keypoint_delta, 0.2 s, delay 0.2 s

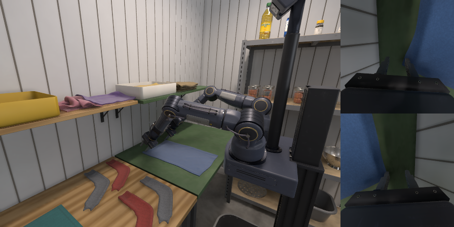R -53 549 1262, -52 78 36, -64 -63 45, 44. L -186 550 1068, -51 78 35, 64 62 -45, 44. Base. Camera 585, 0 27 96, 100 -1 0

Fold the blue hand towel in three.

R497500502499501501500501501 L496500503498499502499499501 B500500500
